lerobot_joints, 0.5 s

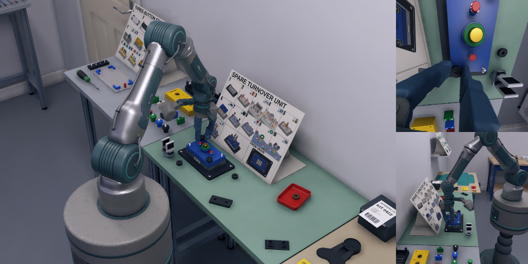R joints -13 42 104 5 39 -52, 541 132 926, -9 4 -99, -87 48 10, 23. Torso joints 260. Base. Camera -745 -1081 2218, 59 56 -58, 68 -74 -2
{"j1.pos": -12.9, "j2.pos": 41.9, "j3.pos": 103.8, "j4.pos": 5.4, "j5.pos": 39.0, "j6.pos": -52.4, "grip.pos": 25, "t1.pos": 259.9, "forward.pos": 0.0, "left.pos": 0.0, "turn_left.pos": 0.0}

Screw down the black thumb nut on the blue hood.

{"j1.pos": -12.4, "j2.pos": 41.6, "j3.pos": 104.5, "j4.pos": 8.4, "j5.pos": 36.8, "j6.pos": -30.4, "grip.pos": 0, "t1.pos": 259.9, "forward.pos": 0.0, "left.pos": -0.1, "turn_left.pos": 0.0}
